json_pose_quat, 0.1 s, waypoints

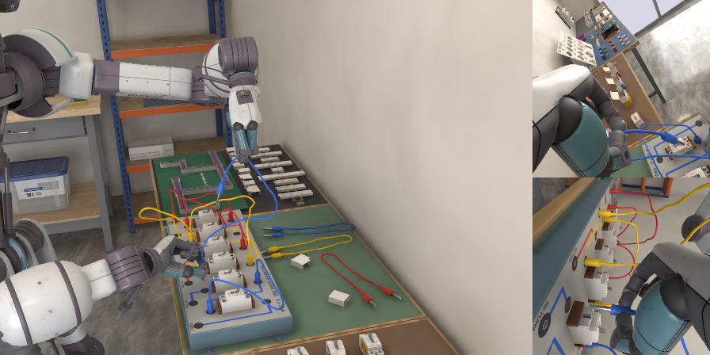R 548 -36 121, 75 49 -44, -46 87 18, 0, tips 24 44 132, 28 71 134, 9 56 79. L 646 -6 381, 1 -3 -100, -47 88 -3, 0, tips 25 -50 132, 28 -64 134, 9 -56 79. Base. Camera 1005 -1167 843, -24 89 -38, 97 24 -4
{"right": {"position": [0.548, -0.036, 0.121], "rotation": [0.488, -0.159, 0.834, 0.202], "gripper": 0.000, "thumb": [0.024, 0.044, 0.132], "index": [0.028, 0.071, 0.134], "middle": [0.009, 0.056, 0.079]}, "left": {"position": [0.646, -0.006, 0.381], "rotation": [0.001, 0.244, -0.970, 0.016], "gripper": 0.000, "thumb": [0.025, -0.050, 0.132], "index": [0.028, -0.064, 0.134], "middle": [0.009, -0.056, 0.079]}, "base": [0.000, 0.000, 0.000]}

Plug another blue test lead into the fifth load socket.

{"right": {"position": [0.547, -0.036, 0.108], "rotation": [0.482, -0.161, 0.839, 0.197], "thumb": [0.029, 0.065, 0.121], "index": [0.031, 0.052, 0.123], "middle": [0.009, 0.055, 0.079]}, "left": {"position": [0.647, -0.006, 0.378], "rotation": [0.000, 0.244, -0.970, 0.017], "thumb": [0.028, -0.070, 0.120], "index": [0.032, -0.045, 0.121]}}
